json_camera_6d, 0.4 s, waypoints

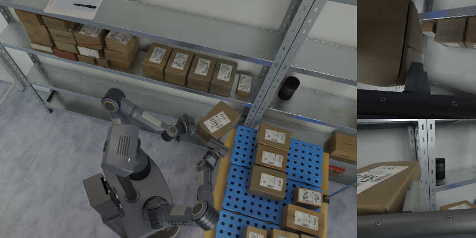R 255 78 1504, 55 -74 38, 83 49 -25, 0. L 120 -1 1538, 74 -32 59, -62 -66 42, 0. Base. Camera 2583, 2 -48 -87
{"right": {"position": [0.255, 0.078, 1.504], "rotation": [-0.004, -0.457, -0.890, 0.835, 0.488, -0.255], "gripper": 0.000}, "left": {"position": [0.120, -0.001, 1.538], "rotation": [-0.253, 0.679, 0.689, -0.622, -0.660, 0.421], "gripper": 0.000}, "base": [0.000, 0.000, 0.000]}

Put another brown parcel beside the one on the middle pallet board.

{"right": {"position": [0.239, 0.069, 1.505], "rotation": [-0.012, -0.451, -0.893, 0.857, 0.455, -0.241], "gripper": 0.000}, "left": {"position": [0.130, 0.006, 1.532], "rotation": [-0.252, 0.674, 0.694, -0.592, -0.675, 0.441], "gripper": 0.000}, "base": [-0.004, 0.001, -0.019]}
